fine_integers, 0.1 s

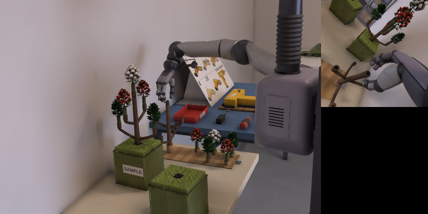R 600 -177 242, 0 0 -100, 3 100 0, 36, tips 13 15 104, 20 64 105, 5 64 105, -8 34 55. Base. Camera -330 1035 705, 59 -74 -31, -79 -61 -6
60014,-17652,24230,-417,-31378,-30,3616,1254,1508,10421,2005,6415,10525,510,6352,10491,-827,3408,5519,0,0,0

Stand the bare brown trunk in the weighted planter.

60070,-17674,20423,-660,-31441,51,3641,1263,1489,10421,2000,6390,10485,509,6371,10496,-825,3414,5493,-19,16,0
